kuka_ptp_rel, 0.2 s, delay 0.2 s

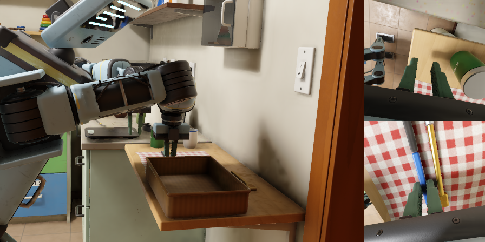R joints 135 -5 -106 81 -73 75 -7, 465 97 19, -1 0 -100, 100 -2 -1, 9. L joints 149 76 -112 130 -82 90 -39, 387 346 63, 1 0 -100, 100 -1 1, 24. Torso joints 353. Base. Camera 167 -1125 381, 26 95 -18, 97 -25 5

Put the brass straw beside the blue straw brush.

R: PTP_REL {A1 0.10, A2 -0.44, A3 -0.02, A4 -0.45, A5 0.17, A6 0.52, A7 -0.03}
R: GRIP(17.3)
